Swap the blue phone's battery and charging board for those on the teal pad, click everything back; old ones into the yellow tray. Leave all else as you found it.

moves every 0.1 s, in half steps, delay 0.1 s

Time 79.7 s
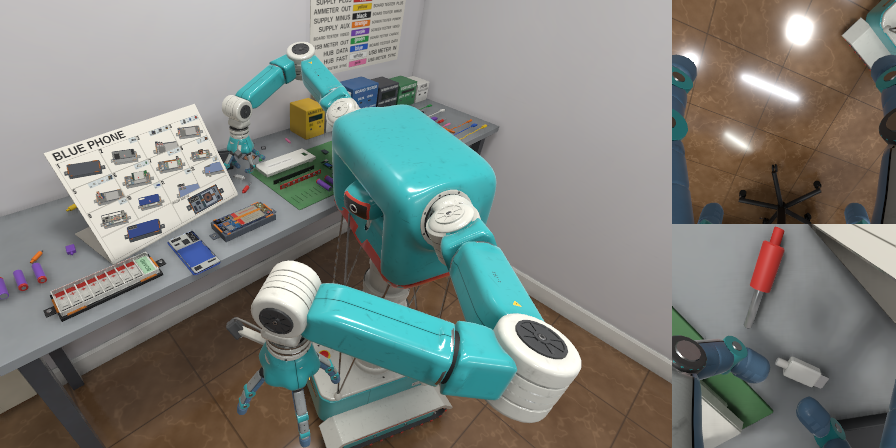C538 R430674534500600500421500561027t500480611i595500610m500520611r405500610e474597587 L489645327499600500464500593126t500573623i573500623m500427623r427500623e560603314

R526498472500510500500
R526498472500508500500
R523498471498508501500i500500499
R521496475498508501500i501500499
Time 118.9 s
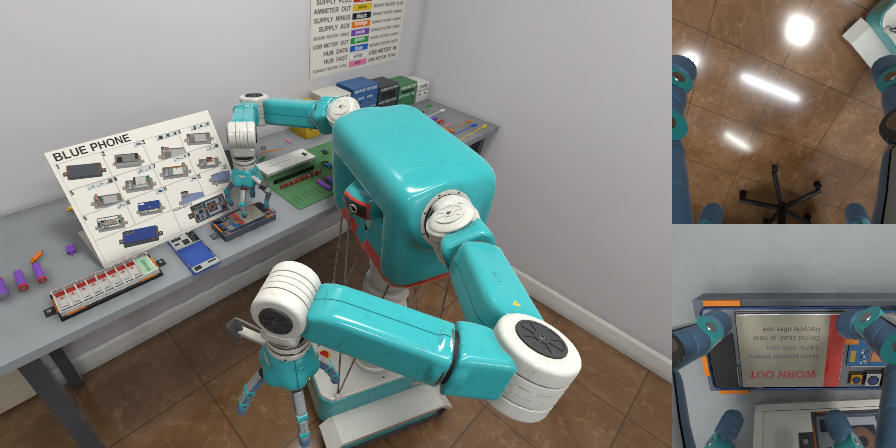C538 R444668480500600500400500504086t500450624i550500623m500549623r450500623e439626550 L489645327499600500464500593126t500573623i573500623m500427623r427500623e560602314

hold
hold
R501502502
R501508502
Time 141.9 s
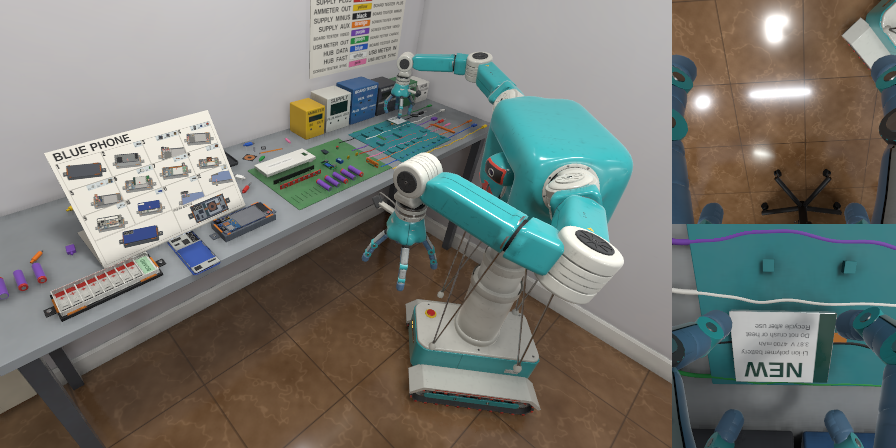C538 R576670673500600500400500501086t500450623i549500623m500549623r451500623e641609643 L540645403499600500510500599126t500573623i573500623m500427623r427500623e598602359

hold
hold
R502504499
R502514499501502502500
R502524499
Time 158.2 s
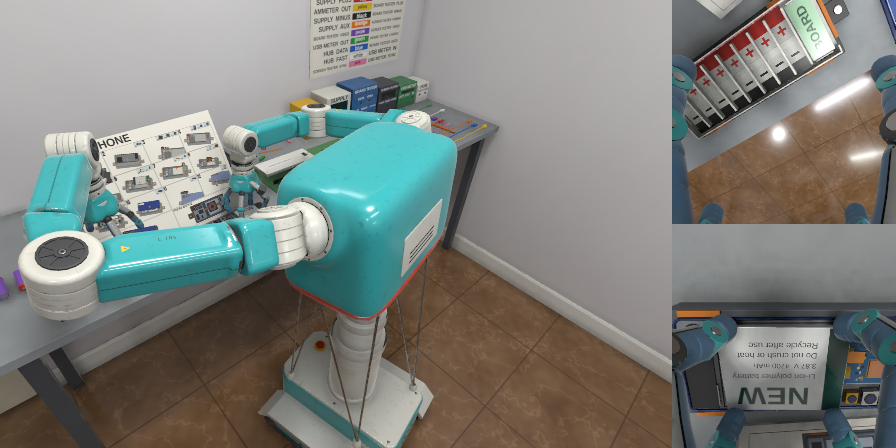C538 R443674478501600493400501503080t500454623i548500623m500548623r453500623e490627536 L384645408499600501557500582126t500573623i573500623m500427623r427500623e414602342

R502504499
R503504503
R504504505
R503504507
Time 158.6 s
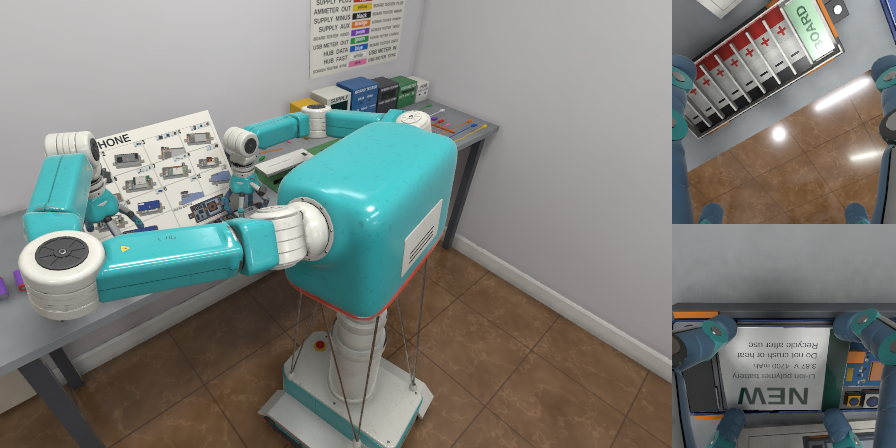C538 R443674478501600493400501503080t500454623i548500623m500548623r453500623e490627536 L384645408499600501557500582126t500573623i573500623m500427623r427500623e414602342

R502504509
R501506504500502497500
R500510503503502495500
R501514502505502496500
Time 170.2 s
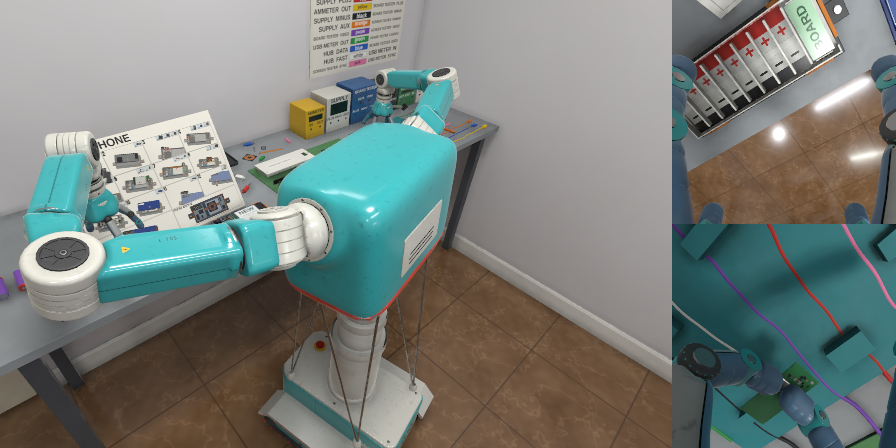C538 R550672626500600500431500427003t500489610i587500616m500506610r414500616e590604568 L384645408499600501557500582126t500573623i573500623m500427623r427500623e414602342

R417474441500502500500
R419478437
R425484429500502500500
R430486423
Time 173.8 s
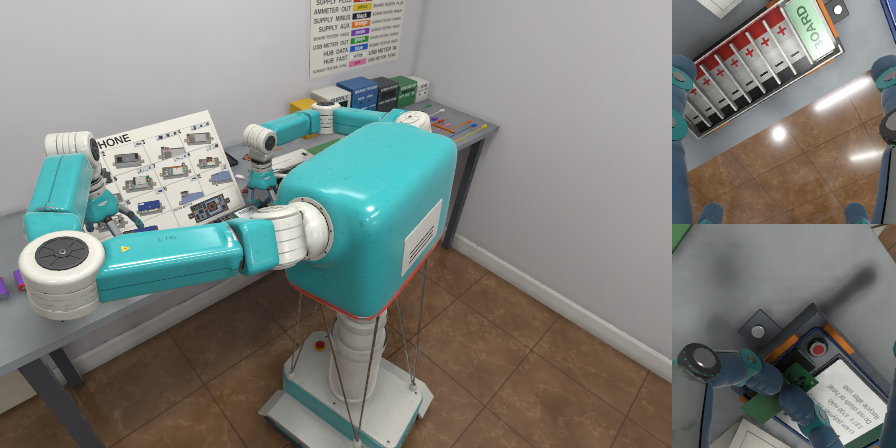C538 R454675488500600500427500431003t500489610i587500616m500506610r414500616e497628546 L384645408499600501557500582126t500573623i573500623m500427623r427500623e414602341

R502504499
R502506499
R503506500502500499500
R503506500
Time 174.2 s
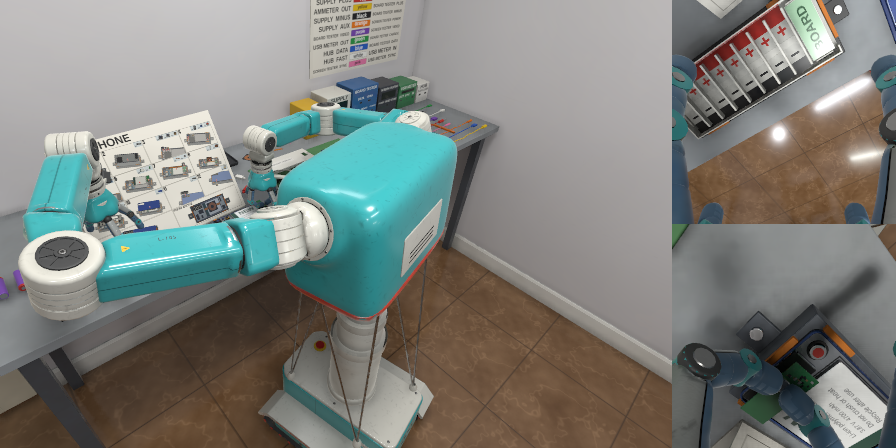C538 R454676488500600500427500432003t500489610i587500616m500506610r414500616e497629546 L384645408499600501557500582126t500573623i573500623m500427623r427500623e414602341

R502506499
R502506499
R502508499
R500508500
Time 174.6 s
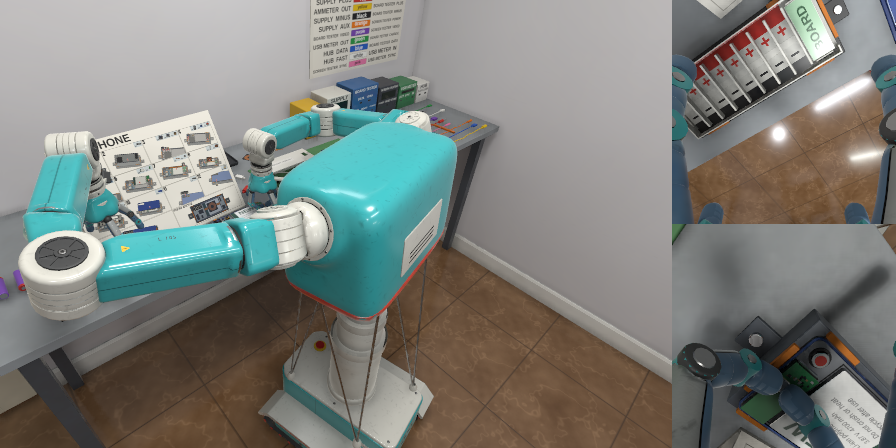C538 R454678488500600501427501432003t500489610i587500616m500506610r414500616e497630546 L384645408499600501557500582126t500573623i573500623m500427623r427500623e414602341

R502510499
R502512499
R502514499t500501501
R502514499
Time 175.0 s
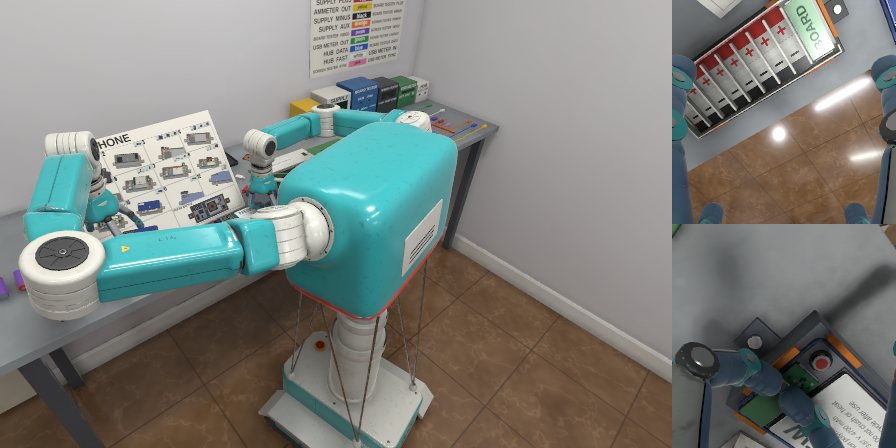C538 R454679488500600501427500432004t500489609i587500616m500506609r414500616e497630546 L384645408499600501557500582126t500573623i573500623m500427623r427500623e414602341

hold
hold
R500508500t500501501m500499501
R502504499t500500501m500499500
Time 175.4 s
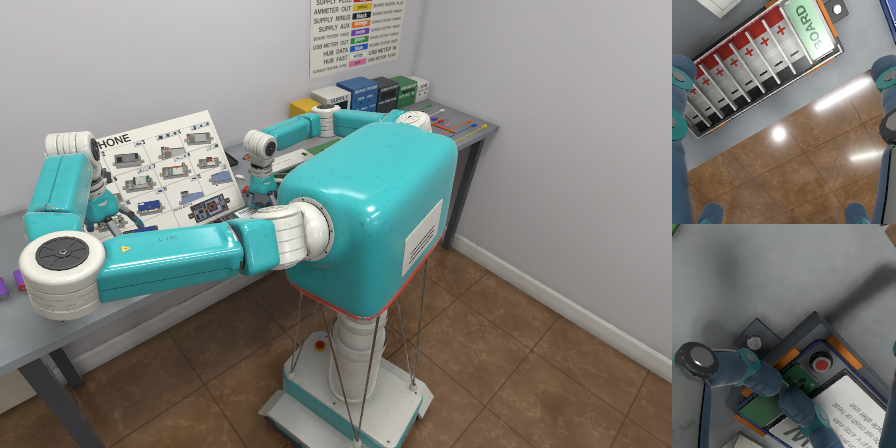C538 R454679488500600501427500432004t500489609i587500616m500506608r414500616e497630546 L384645408499600501557500582126t500573623i573500623m500427623r427500623e414602341

Rt500498500m500502500
R502502499t500497500
R502494499
R502482499m500502501
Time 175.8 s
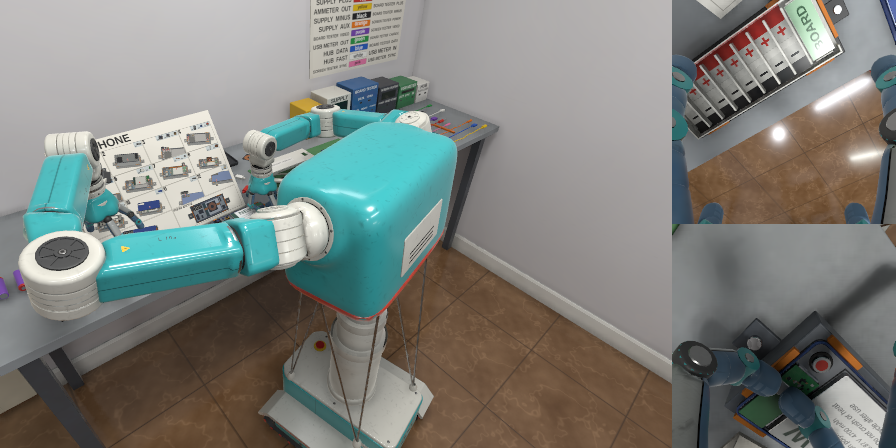C538 R454679488500600501427501432005t500487608i587500616m500506607r414500616e497630545 L384645408499600501557500582126t500573623i573500623m500427623r427500623e414602341

R501470502500502500500t500500501i502500498m500505502r498500499
R505462506500504500500t500501501i506500496m500506502r494500496
R516454523500510500500t500501502i507500494m500506502r494500496e514474524
R529450543500520500500t500500502i507500495m500504502r494500495e530472540
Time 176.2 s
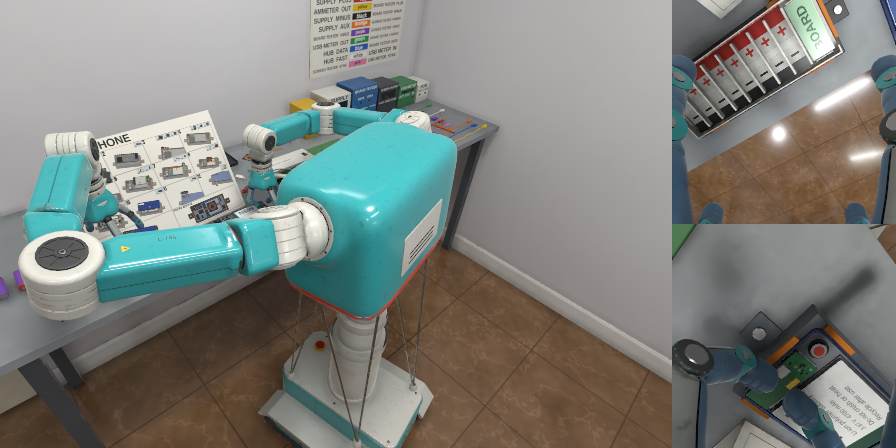C538 R454674489500600501426501433010t500486609i588500615m500510609r412500615e497628546 L384645408499600501557500582126t500573623i573500623m500427623r427500623e414602341

R542464561500530500500i504500497r495500496e547480555
R548482572500534500500r496500497e560494559
R548494576500536500500i503500497
R548496576500536500500r498500499
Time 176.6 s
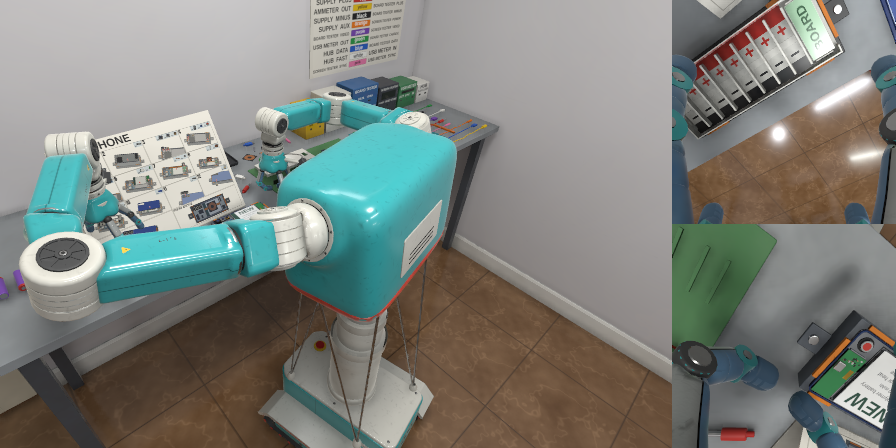C538 R461667499500600500416500446014t500486611i594500611m500514611r406500610e506624557 L384645408500600501557500582126t500573623i573500623m500427623r427500623e413603342

R551498577499536498500
R550498575500536500500i502500498
R550498575500538500500
R550496578500538500500
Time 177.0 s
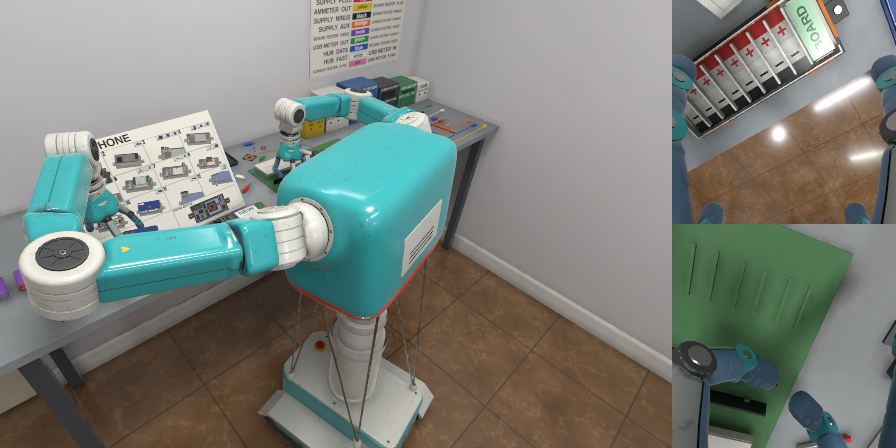C538 R473667518500600500403500474014t500486611i594500611m500514611r403500608e523623568 L384645408500600501557500582126t500573623i573500623m500427623r427500623e414602342

R550498578500536500500i502500498
R550498575500536500500
R550498575500536500500
R551498577500536500500i502500498
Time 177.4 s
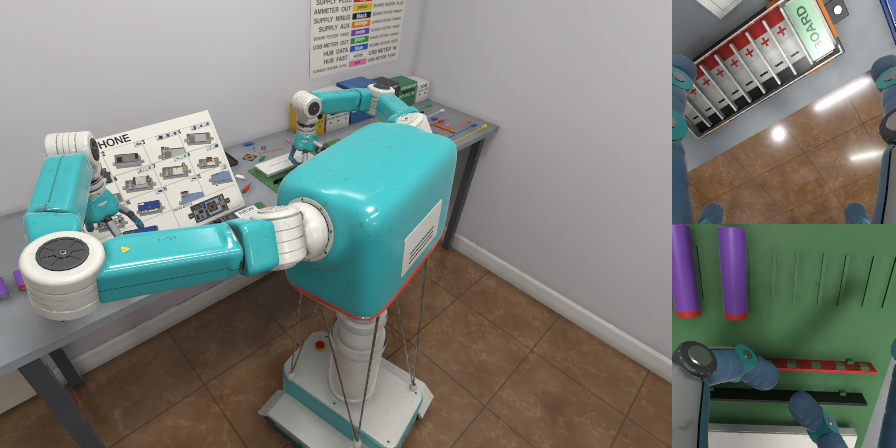C538 R483667535500600500400500502014t500486611i593500611m500514611r404500608e543621575 L384645408500600501557500582126t500573623i573500623m500427623r427500623e414602342

R550498578500536500500
R550498578500536500500
R548496576500536500500i502500498
R550496575500536500500i504500496
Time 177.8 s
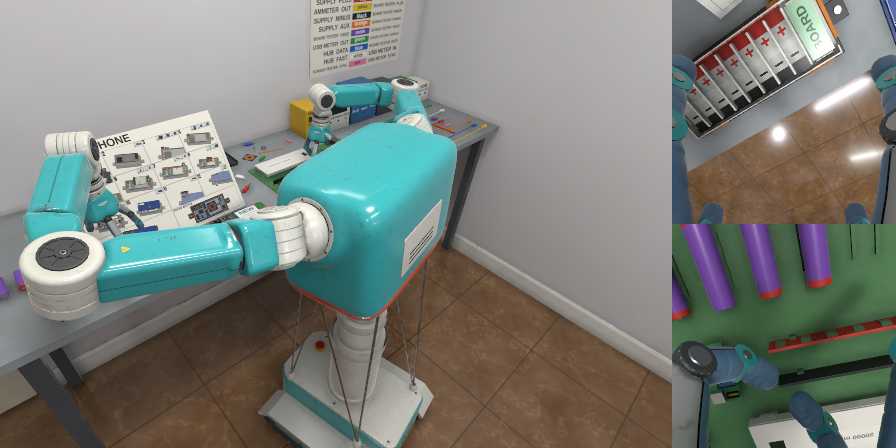C538 R494667551500600500404500529014t500486611i592500612m500514611r404500608e562616576 L384645408500600501557500582126t500573623i573500623m500427623r427500623e414602342

R550498575500536500500
R549498574500534500500
R543498566500530500500
R535498554500526500500
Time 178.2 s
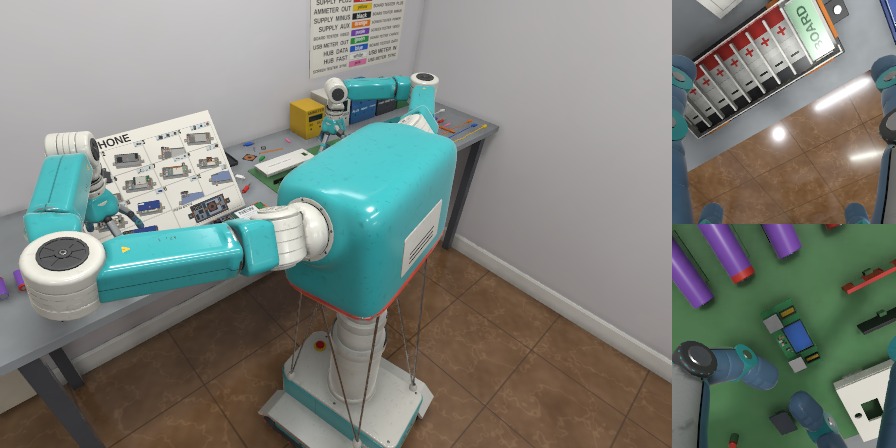C538 R505667568500600499415500553014t500486611i592500612m500514611r404500608e577610573 L384645408499600501557500582126t500573623i573500623m500427623r427500623e414602342

R527498540500520500500
R518496526500512500500
R510498512502506499500
hold
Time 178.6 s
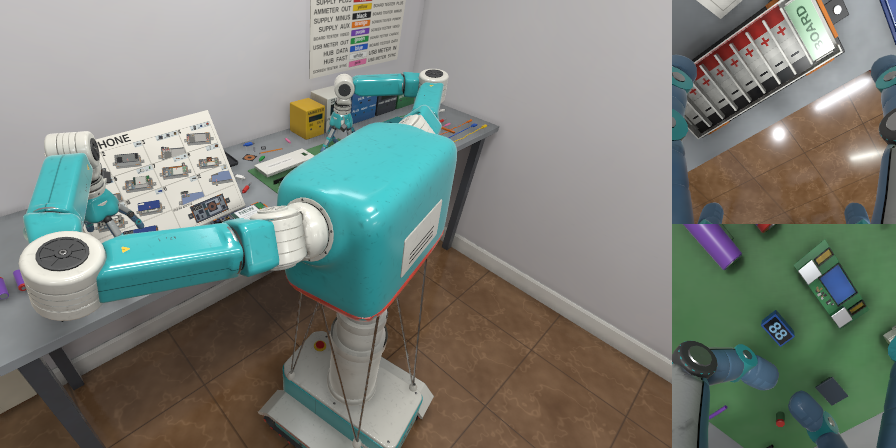C538 R510667577499600499424500565014t500486611i592500612m500514611r404500608e582607571 L384645408499600501557500582126t500573623i573500623m500427623r427500623e414602342

hold
hold
R500496497 L500498497 B500499504
B500499514
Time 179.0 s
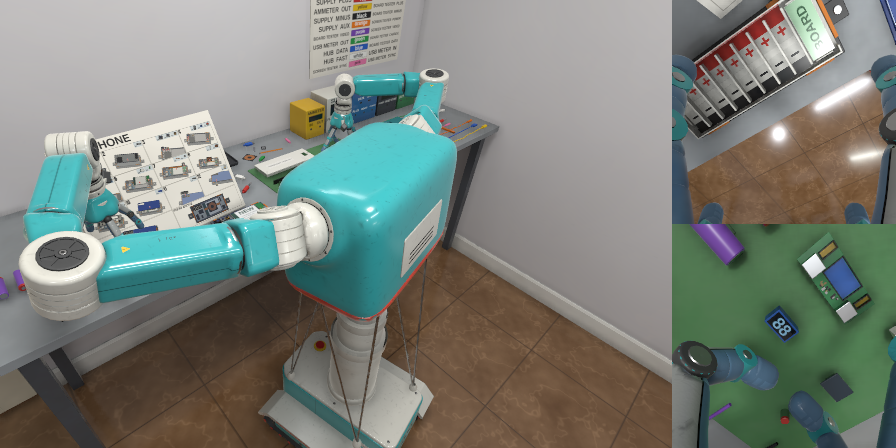C538 R511667577500600500425500566014t500486611i592500612m500514611r404500608e582607571 L384645408499600501557500582126t500573623i573500623m500427623r427500623e414602342

B500499531
R499498498 L502496496 B500500547
B500501558
L500498497 B500502565
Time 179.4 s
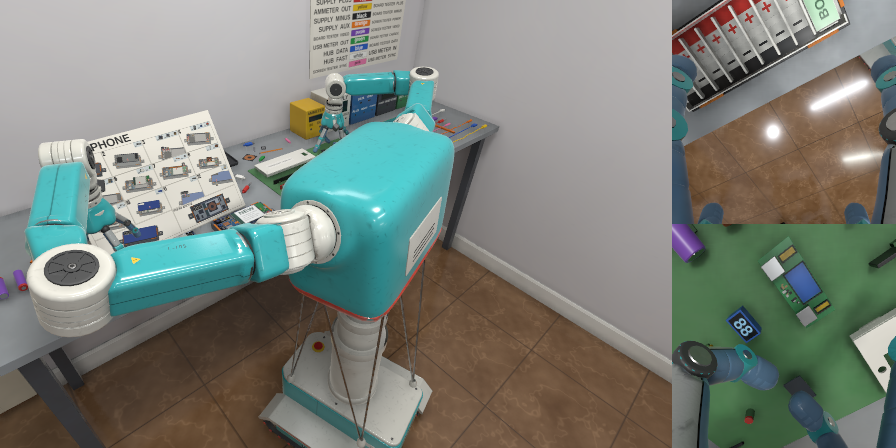C538 R503667576500600500421500562014t500486611i592500612m500514611r404500608e572607576 L386645399499600500552500586126t500573623i573500623m500427623r427500623e422602333

B500504569
R500496500 B500506569
R499498498 B501508566
B501510558
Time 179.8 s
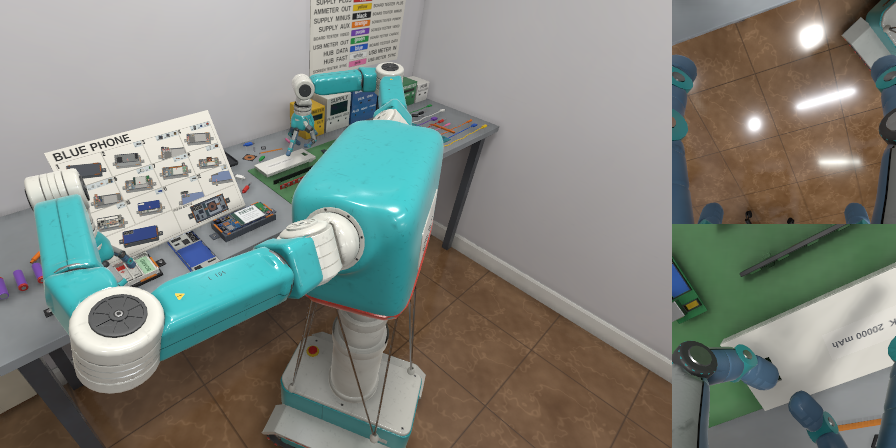C538 R476667570500600500411500545014t500486611i592500612m500514611r404500608e543607583 L396645374499600501535500594126t500573623i573500623m500427623r427500623e444602315

B501512544
R503496500 L501498502 B501514529
R504496502 L500498503 B501515515
R504498502 L500498503
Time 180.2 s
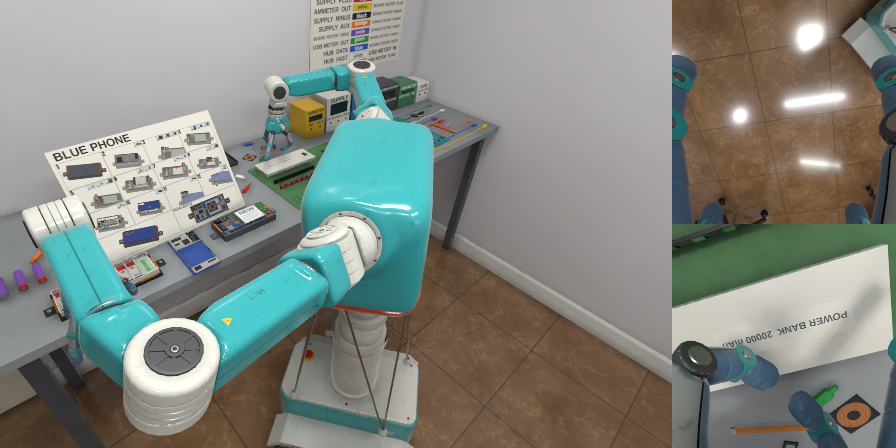C538 R455667561500600500405500531014t500486611i592500612m500514611r404500608e523607585 L408645355499600500519500598126t500573623i573500623m500427623r427500623e461602306

R504498502
hold
hold
R501498507500504500500 B500500500
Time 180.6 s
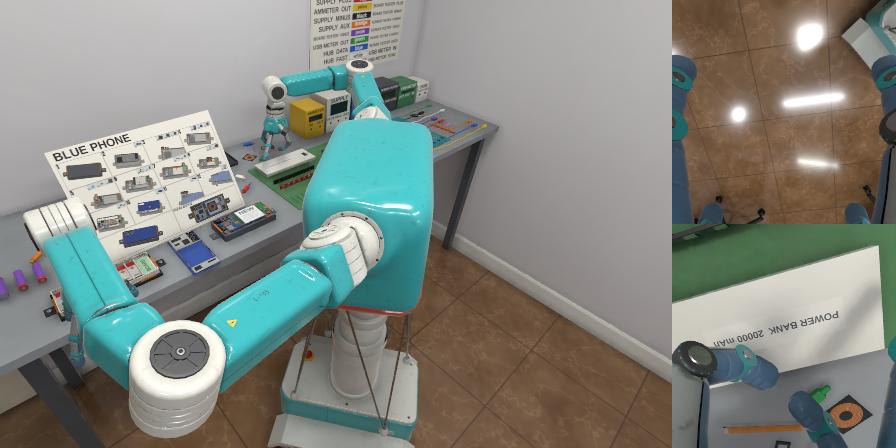C538 R454667561500600500405500530014t500486611i592500612m500514611r404500608e522607585 L408645355499600500518500598126t500573623i573500623m500427623r427500623e462602306

R501500517500510500500
R503502529500518500500
R503504539500524500500
R503506549500528500500
